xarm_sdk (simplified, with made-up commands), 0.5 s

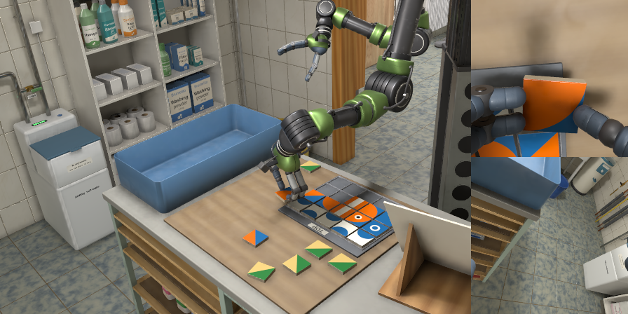R 445 -161 196, 73 46 -50, 68 -45 58, 126, tips 0 -75 146, 12 74 147, -12 74 147. L 429 508 59, 1 -1 -100, 61 -79 2, 36, tips 0 27 130, 12 -26 131, -12 -26 131. Base. Camera 306 1659 815, 19 -86 -48, -98 -16 -10
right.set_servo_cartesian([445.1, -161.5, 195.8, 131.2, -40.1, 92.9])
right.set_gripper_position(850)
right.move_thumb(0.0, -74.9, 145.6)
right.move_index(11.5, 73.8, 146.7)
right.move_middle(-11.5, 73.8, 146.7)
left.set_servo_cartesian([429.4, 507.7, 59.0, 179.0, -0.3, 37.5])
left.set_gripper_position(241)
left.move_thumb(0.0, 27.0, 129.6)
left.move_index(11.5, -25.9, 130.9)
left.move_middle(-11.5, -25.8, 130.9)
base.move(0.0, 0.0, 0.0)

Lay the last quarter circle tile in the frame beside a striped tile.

right.set_servo_cartesian([445.2, -161.7, 195.7, 131.2, -40.1, 93.0])
right.move_thumb(0.0, -74.8, 145.6)
right.move_index(11.5, 73.6, 146.8)
right.move_middle(-11.5, 73.6, 146.8)
left.set_servo_cartesian([306.4, 465.3, 47.9, 179.2, 0.1, 46.0])
left.set_gripper_position(144)
left.move_thumb(0.0, 19.6, 126.8)
left.move_index(11.5, -20.6, 129.1)
left.move_middle(-11.5, -20.4, 129.1)
